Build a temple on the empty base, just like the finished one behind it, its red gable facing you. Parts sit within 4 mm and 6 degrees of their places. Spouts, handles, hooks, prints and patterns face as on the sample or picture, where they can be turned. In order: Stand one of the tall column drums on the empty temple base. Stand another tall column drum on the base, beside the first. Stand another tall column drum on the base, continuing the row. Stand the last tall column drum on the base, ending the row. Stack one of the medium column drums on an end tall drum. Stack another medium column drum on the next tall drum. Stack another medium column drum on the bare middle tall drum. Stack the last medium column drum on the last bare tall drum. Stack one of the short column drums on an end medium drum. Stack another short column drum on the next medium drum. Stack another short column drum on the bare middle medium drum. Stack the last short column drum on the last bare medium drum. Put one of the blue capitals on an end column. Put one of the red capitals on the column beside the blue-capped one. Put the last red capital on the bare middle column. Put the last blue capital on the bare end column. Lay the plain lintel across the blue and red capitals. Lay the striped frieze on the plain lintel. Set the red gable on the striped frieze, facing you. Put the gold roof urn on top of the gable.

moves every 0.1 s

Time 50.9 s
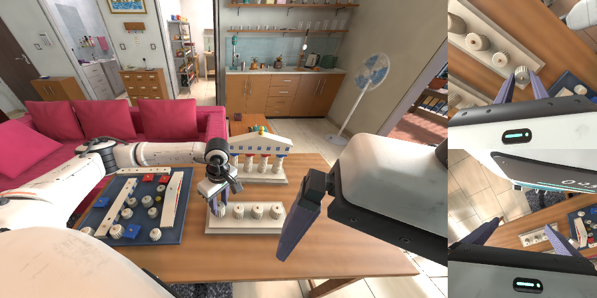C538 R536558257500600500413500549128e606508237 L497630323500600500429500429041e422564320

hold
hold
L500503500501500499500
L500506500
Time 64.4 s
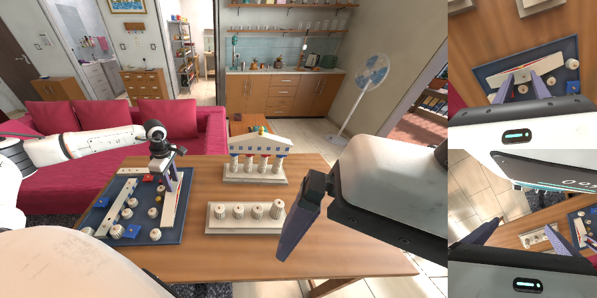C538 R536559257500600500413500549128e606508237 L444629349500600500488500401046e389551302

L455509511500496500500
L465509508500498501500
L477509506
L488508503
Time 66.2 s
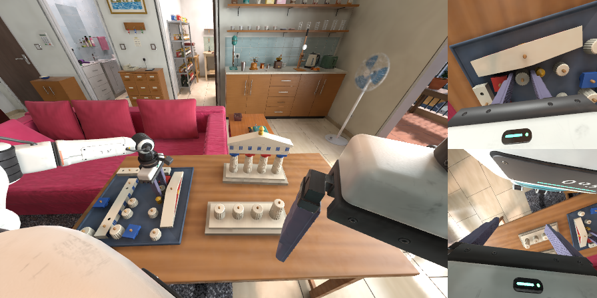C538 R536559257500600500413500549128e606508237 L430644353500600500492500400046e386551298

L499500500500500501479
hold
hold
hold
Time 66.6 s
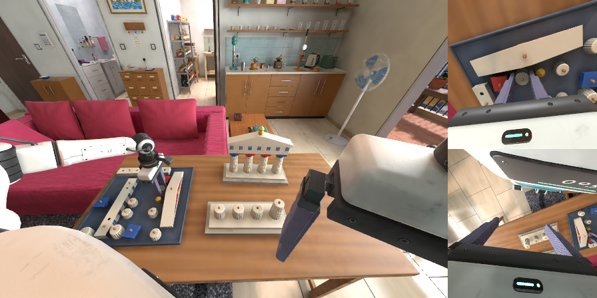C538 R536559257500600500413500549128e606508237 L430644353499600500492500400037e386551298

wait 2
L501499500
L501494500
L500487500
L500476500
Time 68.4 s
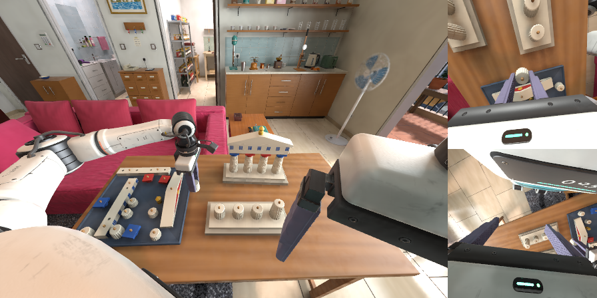C538 R536558257500600500413500549128e606508237 L475619340499600501489501401037e405558314

L550499486500502499500
L550499486
L550499486500501500500
L550499485500502500500
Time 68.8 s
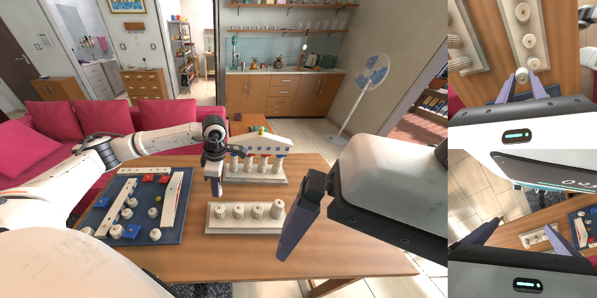C538 R536558257500600500413500549128e606508237 L497619334499600500487500401037e424563321

L550498486500502499500
L550499485
L550499486500501499500
L546500487
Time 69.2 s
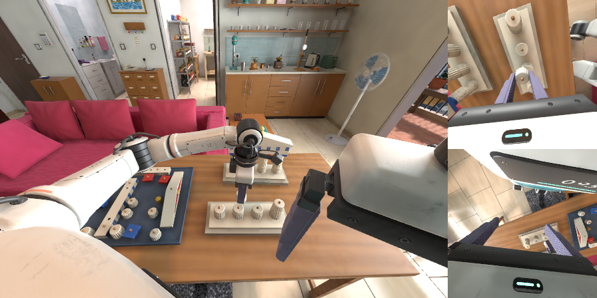C538 R536558257500600500413500549128e606508237 L519618327500600500485500401037e446565323

L540503488500501499500
L528506492
L516509496
L507509498
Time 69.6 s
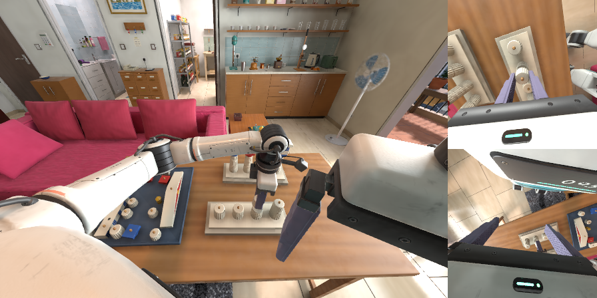C538 R536558257500600500413500549128e606508237 L532621324500600500484500401037e458565322

L502506499
L500502500
hold
L500500500
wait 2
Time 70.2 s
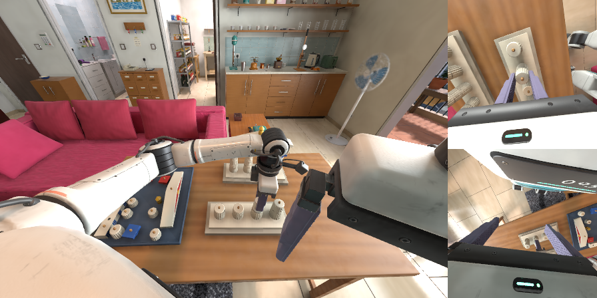C538 R536558257500600500413500549128e606508237 L533622323500600500484500401037e458566322

hold
L499503500
L499506501
L499507501500500501500
L499507500
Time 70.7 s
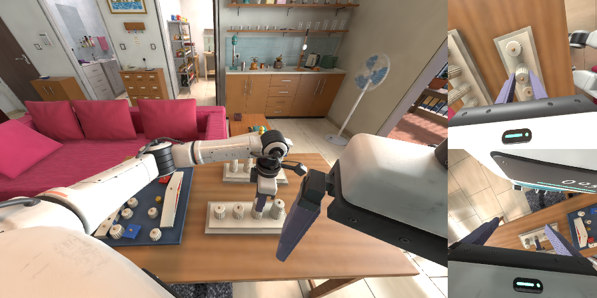C538 R536558257500600500413500549128e606508237 L533625324500600500484500401037e458567322

L500507500
L500505500
L499504500
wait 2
L499500500500500499500
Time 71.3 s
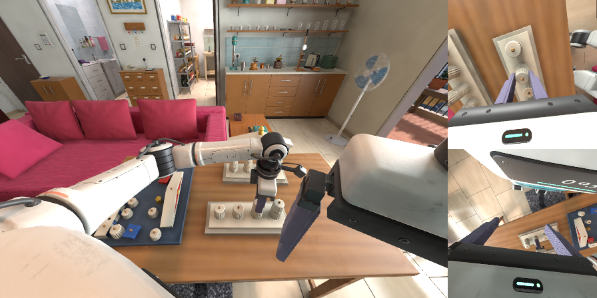C538 R536559257500600500413500549128e606508237 L533626324500600500484500401037e458567322

L499496500
L500493500
L500492500
L500495500
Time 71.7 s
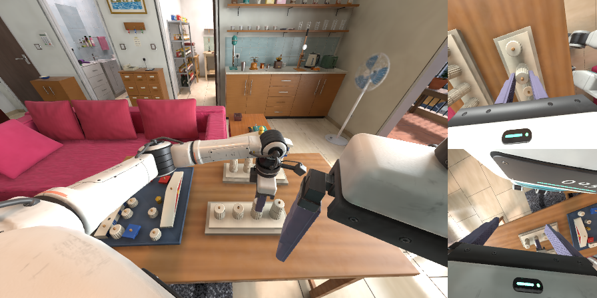C538 R536558257500600500413500549128e606508237 L532624324501600500484500401037e457567322

L500498500
hold
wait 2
L500503500
L501506500
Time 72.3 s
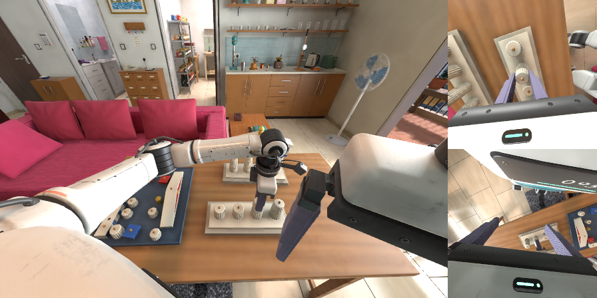C538 R536558257500600500413500549128e606508237 L532624324501600500484500401037e457567322

L501507500
L500507500
hold
hold
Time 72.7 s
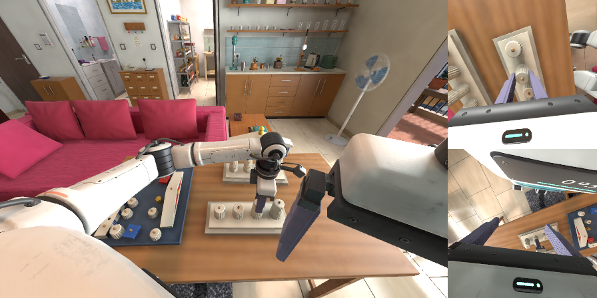C538 R536558257500600500413500549128e606508237 L533626324501600500484500401037e458567322

hold
L499503500500500500513
hold
hold
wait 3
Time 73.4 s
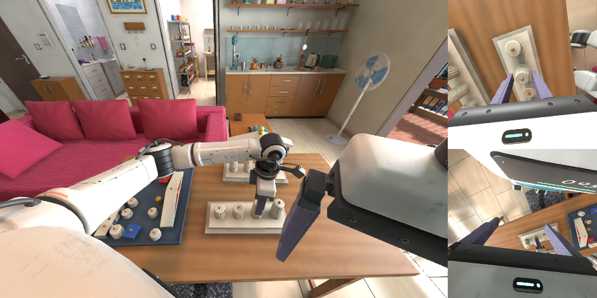C538 R536558257500600500413500549128e606508236 L532626324501600500484500401050e457568321

L500496499
L500491500
L499485500
L497478499
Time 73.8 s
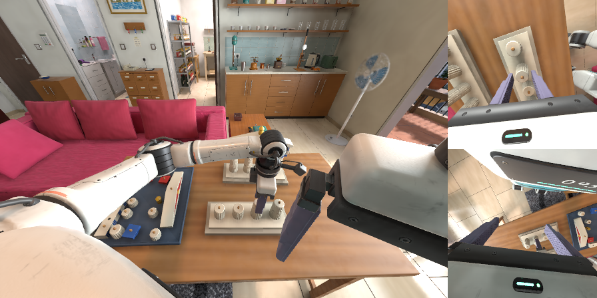C538 R536558257500600500413500549128e606508237 L532623323501600500484500401050e457566322

L488478499e490487506
L475485497e474484508
L462493496
L453500495
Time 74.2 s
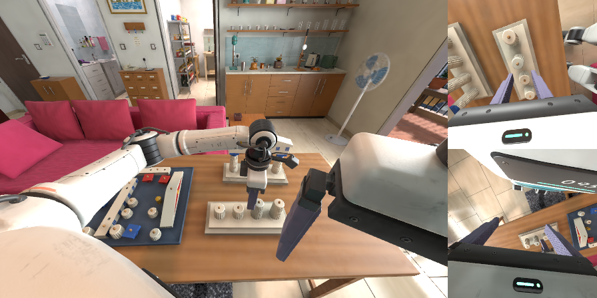C538 R536558257500600500413500549128e606508236 L522616322501600501484501401050e447561325

L449506494499499500500
L448508493
L448507493500499501500
L448507494
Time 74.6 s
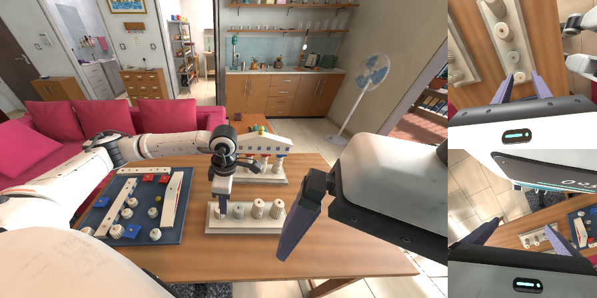C538 R536558257500600500413500549128e606508236 L499618319501600501485501401050e424561321

L448508494
L448508494499499501500
L448508494
L448507494
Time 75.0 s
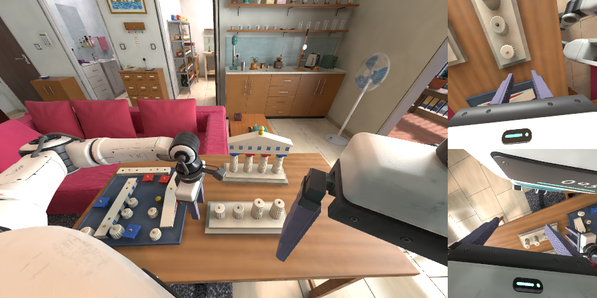C538 R536558257500600500413500549128e606508236 L479621317501600500486500401050e401556311

L448507494500499501500
L448507494
L448508494
L448508494
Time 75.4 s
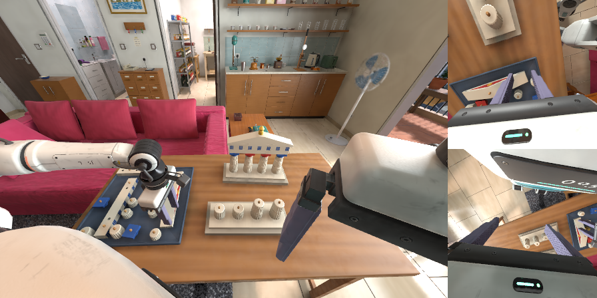C538 R536558257500600500413500549128e606508236 L453625314500600500487501401050e382544294

L448507494500499500500
L448507494
L448507493499499501500
L447507494
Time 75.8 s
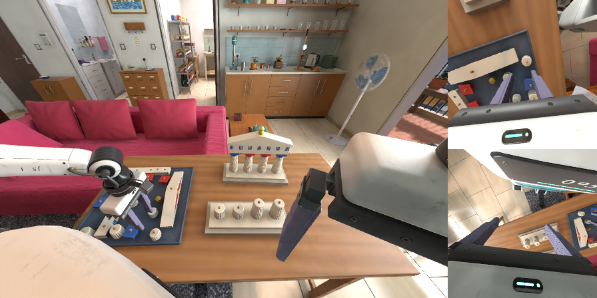C538 R536558257500600500413500549128e606508237 L430628311500600500488500401050e373527275

L449508494
L451508494500499500500
L458507495
L469507497e500493488
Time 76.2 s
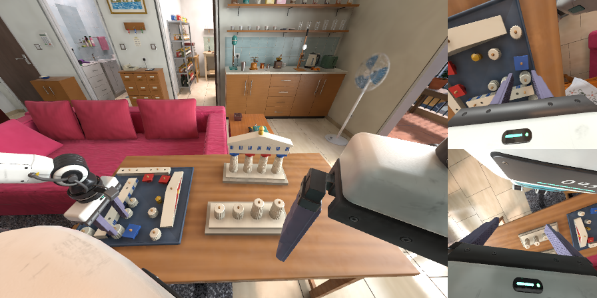C538 R536558257500600500413500549128e606508237 L409632309501600500489500401050e373517263

L482508498e499500495
L492507499
L498504500
hold
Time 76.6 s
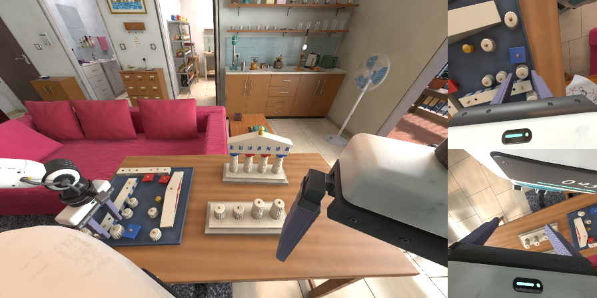C538 R536558257500600500413500549128e606508237 L404635308501600500489500401050e373517262

hold
hold
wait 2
L501505500500501500500
L501511500500502500500
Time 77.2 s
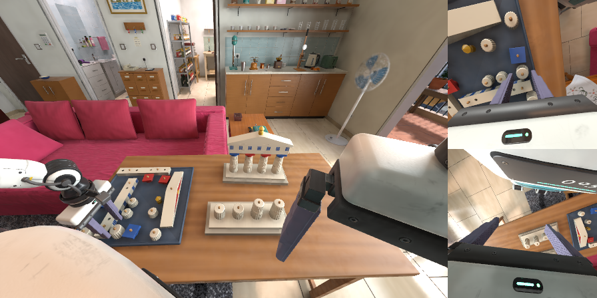C538 R536558257500600500413500549128e606508237 L404636308500600500489500401050e372517263

L501517500
L501519500501501500500
L501515499
L500509500
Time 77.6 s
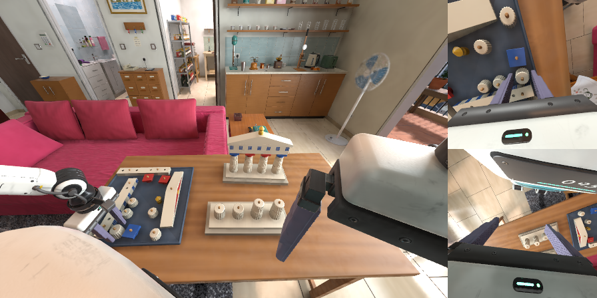C538 R536558257500600500413500549128e606508236 L405643308500600500487501401050e373521267

hold
hold
L500500500500500500475
hold
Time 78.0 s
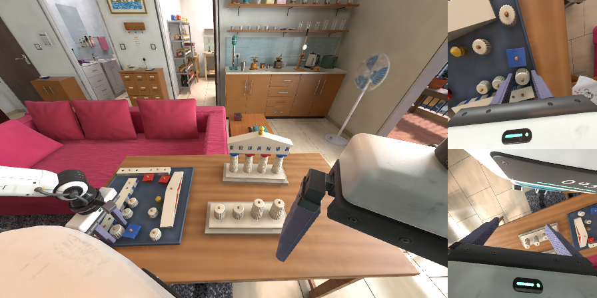C538 R536558257500600500413500549128e606508237 L405644308500600501487501401050e373521268

hold
hold
L500499500
L500494500
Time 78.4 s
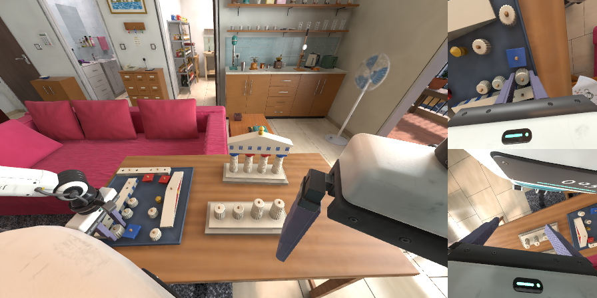C538 R536558257500600500413500549128e606508237 L405644308500600501487501401037e373521268

L500487500
L501478500
L503470501
L513469502e500494487
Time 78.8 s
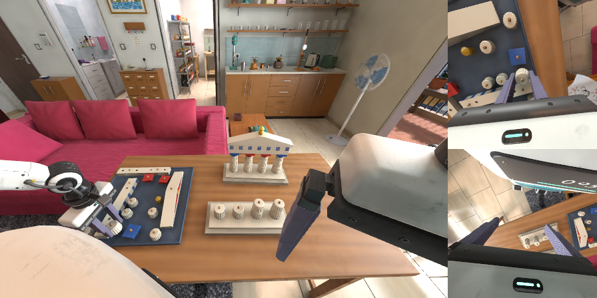C538 R536558257500600500413500549128e606508237 L405635308500600501487501401037e373516263

L526473503
L538480505
L547487507
L551492508499501500500
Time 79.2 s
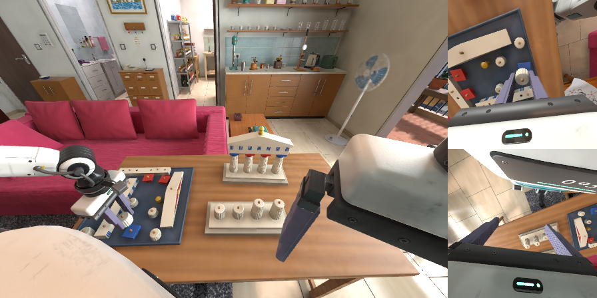C538 R536559257500600500413500549128e606508237 L418626310500600501487501401037e373520267

L551495508
L552497507
L552497507
L552496507
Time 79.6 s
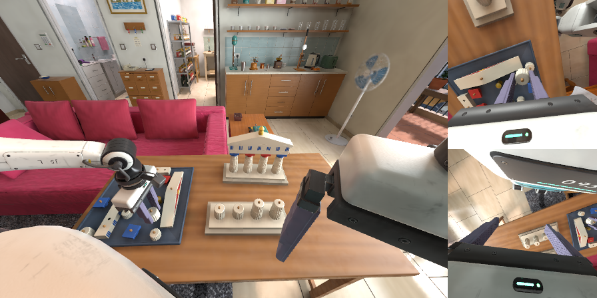C538 R536559257500600500413500549128e606508237 L444623313500600500486499401037e377536286

L552496508501501499500
L552496508
L552496507
L552496507e547530537
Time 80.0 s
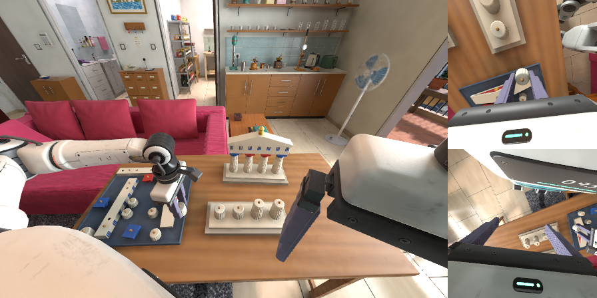C538 R536559257500600500413500549128e606508237 L466622317500600500485500401037e392555304

L552496507e549523533
L552496507500501500500e552519529
L552496507e553515524
L552496507
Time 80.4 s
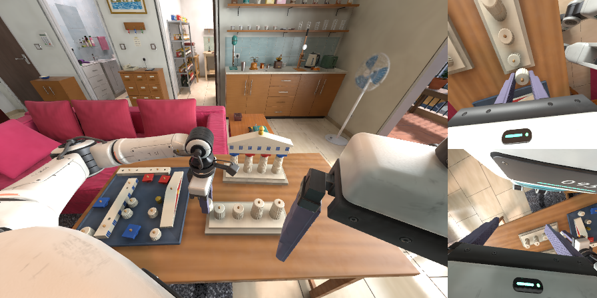C538 R536558257500600500413500549128e606507237 L489620320499600500484500401037e415563318

L551497506
L548498506
L542500506
L529504504
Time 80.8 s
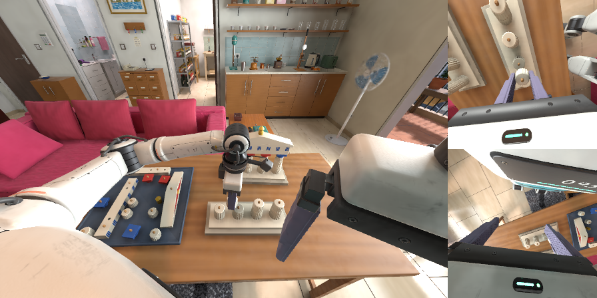C538 R536558257500600500413500549128e606508237 L510619323499600500484500401037e437566323

L517508503
L507508501
L502506500
L499503500
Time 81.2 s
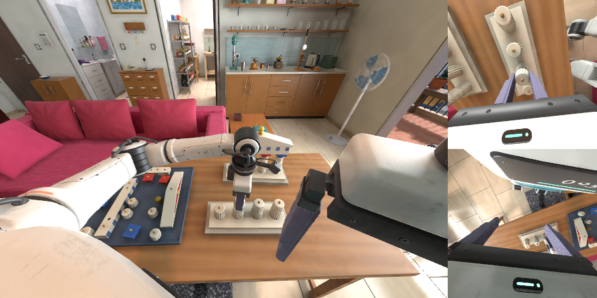C538 R536558257500600500413500549128e606508237 L515622323500600500484500401037e441567322

L499501500
hold
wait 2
L500503500
L500506500
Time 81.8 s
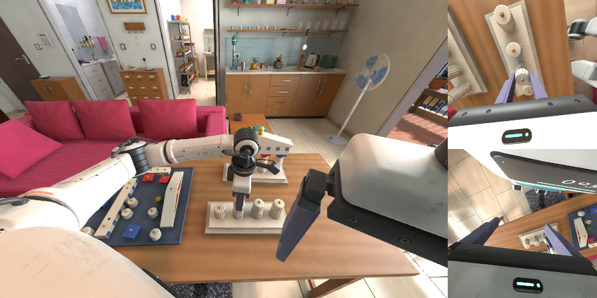C538 R536558257500600500413500549128e606508237 L515622324500600500484500401037e441567322

L500508500
L500507500
L500506500
L500505500
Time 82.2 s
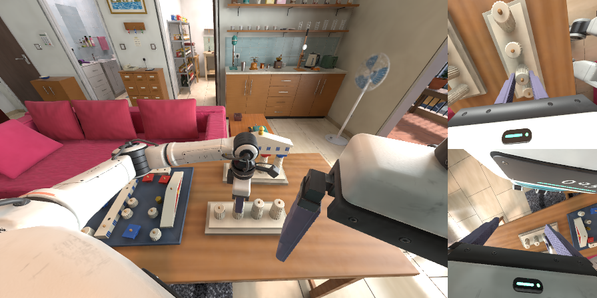C538 R536558257500600500413500549128e606508237 L515626324500600500484500401037e440569322

L500503500
hold
hold
L500500500500501500512
hold
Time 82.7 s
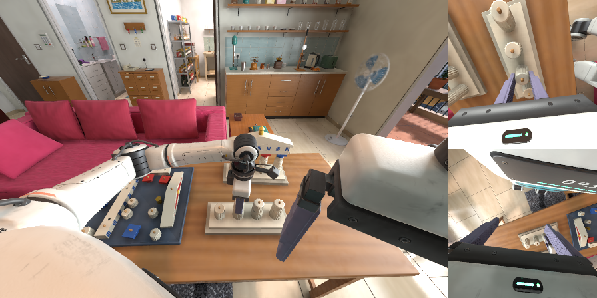C538 R536558257500600500413500549128e606508237 L515627324500600500484500401037e440569322

hold
hold
hold
hold
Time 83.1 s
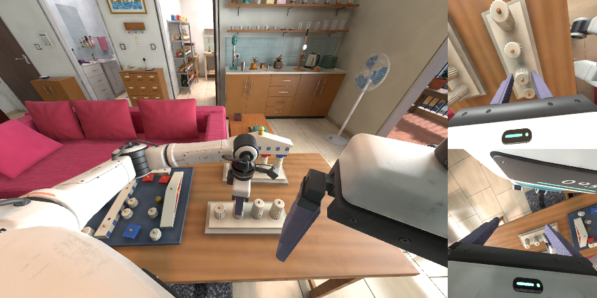C538 R536558257500600500413500549128e606508237 L515627324500600500484500401049e440569322

L500499500
L500494500
L499487500
L496480499
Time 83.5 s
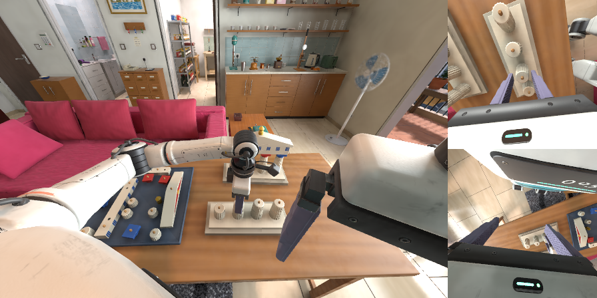C538 R536558257500600500413500549128e606508237 L514623323500600500484500401049e440568322

L491477498e493487504
L478482497e479487502
L463490496e464492497
L452498494e453493492
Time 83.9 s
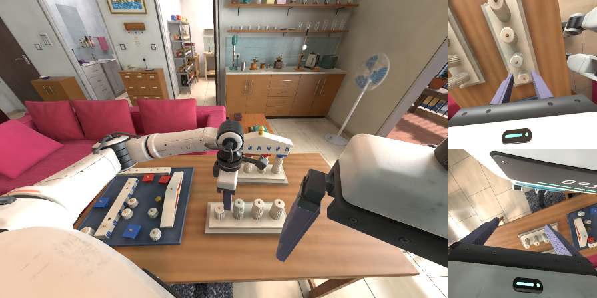C538 R536559257500600500413500549128e606508237 L502616322500600501484501401049e431563323

L447504493499501500500e447493486
L446506493
L446507493500502501500
L446507492500502501500
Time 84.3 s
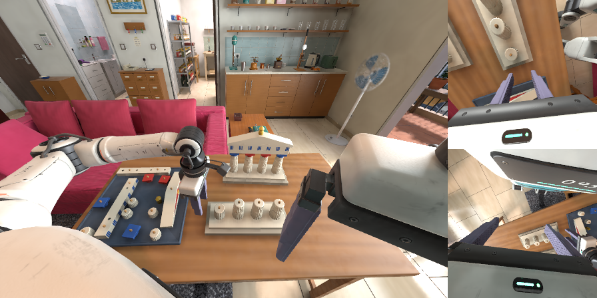C538 R536558257500600500413500549128e606508236 L478619319500600501481501402049e407559314

L446507493499502500500
L445507493499502500500
L445507493500502501500
L445507493
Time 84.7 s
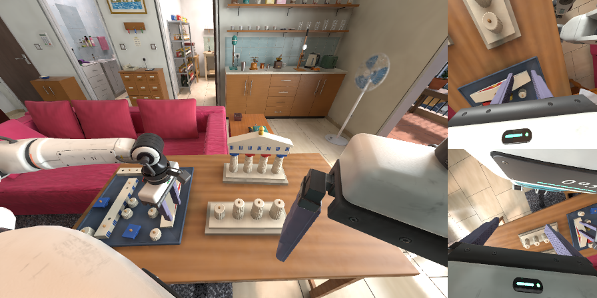C538 R536558257500600500413500549128e606508237 L454622316500600500478501402049e385547297

L445507493500501501500
L445507493499502500500
L446506493499502500500e484462455
L445506494500502501500e490466458
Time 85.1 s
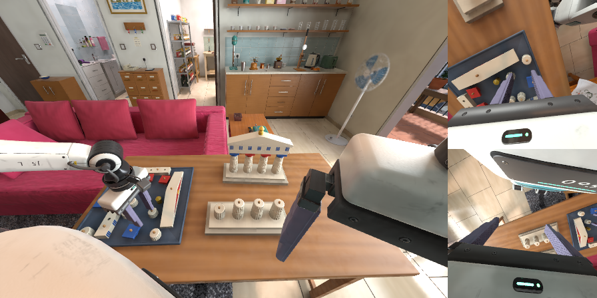C538 R536559257500600500413500549128e606508237 L430625313500600500476500403049e374529277

L445507494e494469460
L445507493500502500500e498473464
L446506493500502500500e500478468
L445506493500502501500
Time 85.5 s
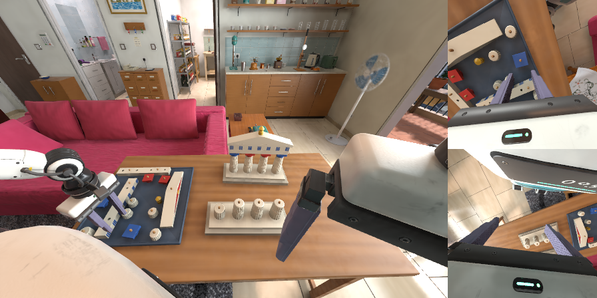C538 R536558257500600500413500549128e606508237 L406628310501600500473500404049e372517261

L446507493
L447507493
L450507493500501500500
L460507495e499502490
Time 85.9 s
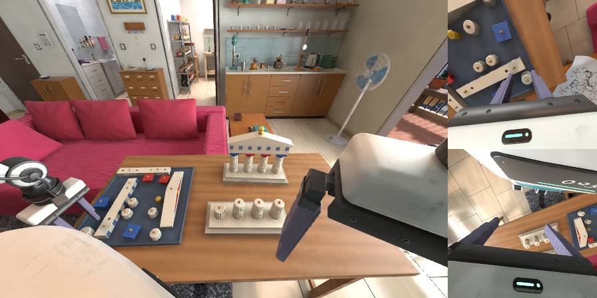C538 R536558257500600500413500549128e606508237 L384631306501600500472500404049e373512253

L472508496e498505495
L486507498
L495505500
L500503500
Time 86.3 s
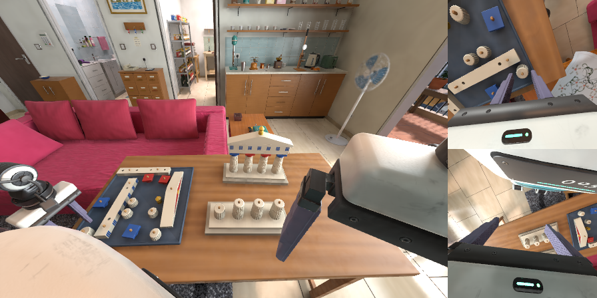C538 R536558257500600500413500549128e606508236 L378634306501600500472500404049e372514252

hold
hold
L500500500
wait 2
L500505500
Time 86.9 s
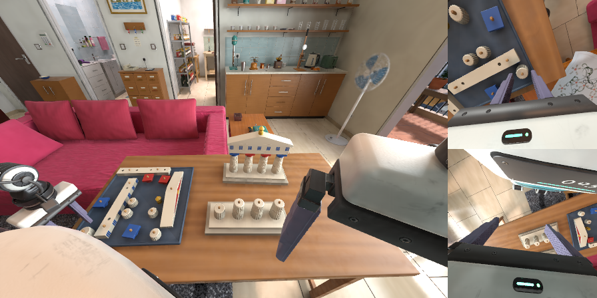C538 R536558257500600500413500549128e606508237 L378634306500600500472500404049e373514252

L500511500
L500518501499500500500
L500521501
L501516500
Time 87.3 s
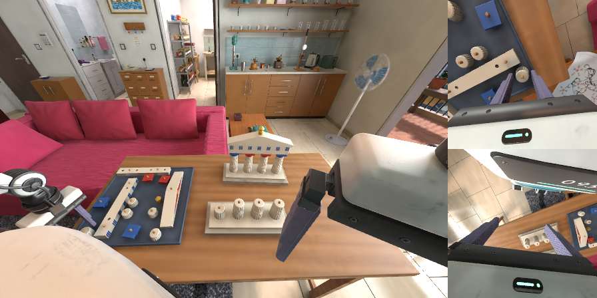C538 R536558257500600500413500549128e606508236 L378641306500600499472499404049e372517257

L500509500
L500504500
hold
hold
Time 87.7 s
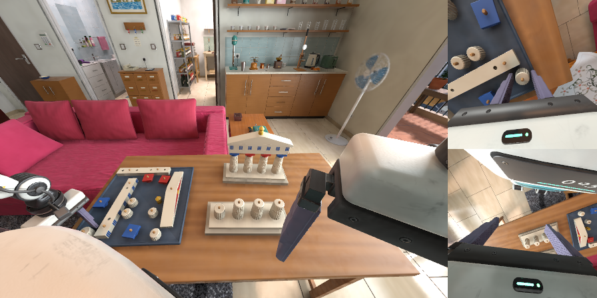C538 R536558257500600500413500549128e606508237 L378644306500600499472499404049e372518259

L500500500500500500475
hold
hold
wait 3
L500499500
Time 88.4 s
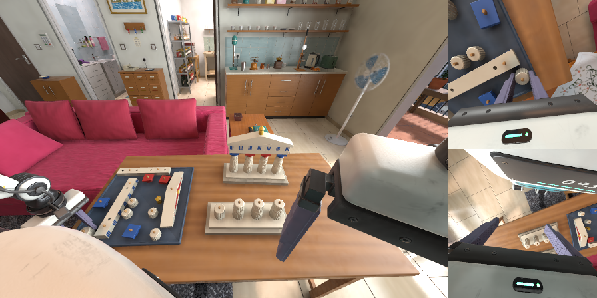C538 R536558257500600500413500549128e606508237 L378644306500600499472499404037e372518259

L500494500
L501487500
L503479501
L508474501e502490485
